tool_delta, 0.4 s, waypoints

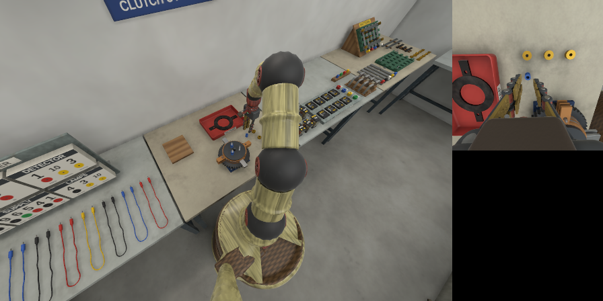R 146 794 668, 0 100 -1, 57 -1 -82, 28. Camera 880, 0 85 53, 100 0 0

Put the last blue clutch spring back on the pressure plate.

R498501555500501504500
